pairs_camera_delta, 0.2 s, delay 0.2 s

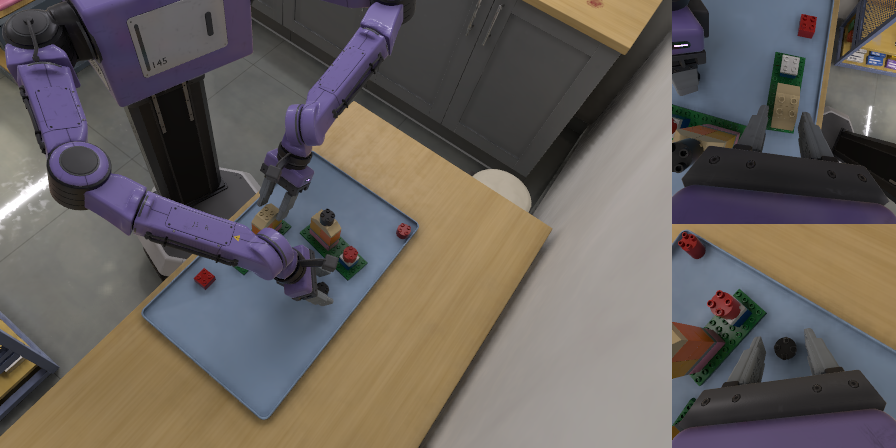R -26 133 1061, 47 38 80, 9 88 -47, 56. L -135 -37 1075, -38 73 57, -78 -58 23, 44. Base. Camera 1030, 10 -48 -87

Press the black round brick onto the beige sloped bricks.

R: position x=-2 y=+6 z=+10 rotation rx=-0.3 ry=+0.0 rz=+0.0 grip=-40 | L: position x=+10 y=-15 z=-27 rotation rx=+0.4 ry=-1.2 rz=-2.2 grip=-1 | base forward=+0 left=+0 turn_left=+0.0
